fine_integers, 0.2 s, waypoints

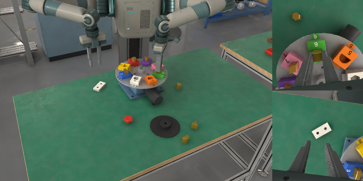R 467 -283 1001, -1 0 -100, -33 94 0, 37. L 512 65 976, -1 0 -100, 90 -43 -1, 21. Base. Camera 1648 -222 1717, -78 11 -61, 13 99 2
46674,-28343,100097,5220,-30932,-43,3697,51172,6496,97617,-26496,-16746,42,2141,0,0,0

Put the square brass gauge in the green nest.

46674,-28329,100100,5219,-30932,-33,3697,51102,6537,97035,-26495,-16750,37,39,-3,6,2
